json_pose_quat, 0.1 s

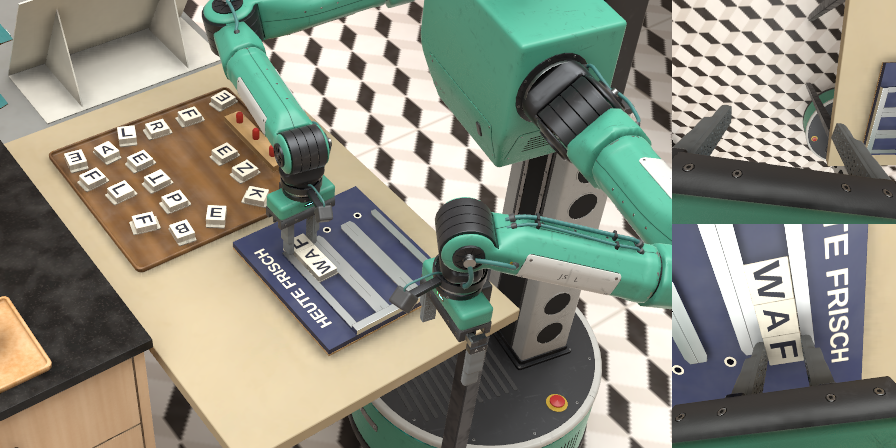R 481 81 42, 0 0 -100, 98 20 0, 37. L 453 531 251, -1 0 -100, 0 -100 0, 110. Base. Camera 1032 1350 1421, -32 -65 -69, -91 40 4
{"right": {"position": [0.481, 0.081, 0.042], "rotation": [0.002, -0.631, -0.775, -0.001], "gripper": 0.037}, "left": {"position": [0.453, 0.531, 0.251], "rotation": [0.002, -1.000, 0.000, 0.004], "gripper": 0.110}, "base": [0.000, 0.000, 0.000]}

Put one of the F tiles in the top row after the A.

{"right": {"position": [0.480, 0.092, 0.041], "rotation": [0.002, -0.631, -0.776, -0.001], "gripper": 0.049}, "left": {"position": [0.453, 0.531, 0.252]}}
